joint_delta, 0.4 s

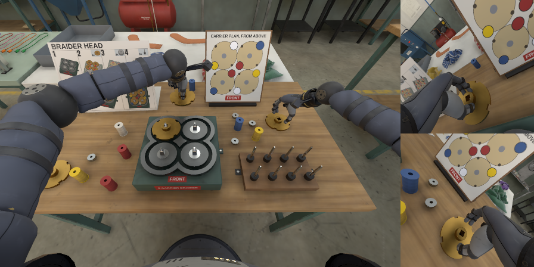R joints 65 56 -74 75 82 -45 -6, 644 -359 42, 0 0 -100, 93 37 0, 53, tips 15 13 124, 24 81 125, 6 81 125, -10 40 67, -22 39 60. L joints 84 20 -87 75 49 -73 69, 687 75 129, 1 1 -100, -99 -14 -1, 24, tips 15 -29 125, 25 -67 125, 6 -69 125, -10 -40 59, -21 -40 53. Torso joints 686. Base. Head 0 52. Camera 127 0 570, 62 0 -79, 0 -100 0

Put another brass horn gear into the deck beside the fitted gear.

R499501500502499502501501t500500500i500501500m500500501l500500500 L515538508700503404585486t504466486i497518494m500517493r499499497l500499499 T501 B500500500
